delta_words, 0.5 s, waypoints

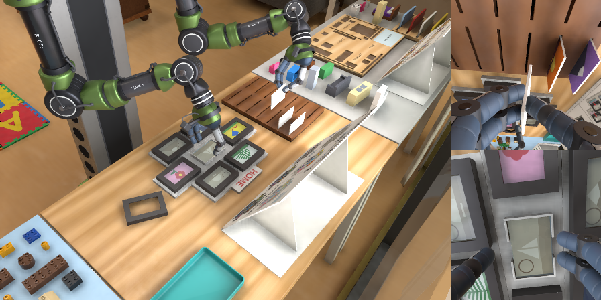R -30 774 792, -1 100 0, -75 -1 66, 62, tips 0 -40 145, 12 39 146, -12 39 147. L 217 718 1010, -37 82 -44, 76 -1 -65, 0, tips 0 6 144, 12 -7 146, -12 -7 146. Base. Camera 839, 2 71 71, 100 -4 0

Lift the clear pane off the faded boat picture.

R right 3 down 5 away 14 ccw 1 close 1t500500500i500499500m500500500 L down 1 cw 1t500469479i500531480m500531480 B499499500
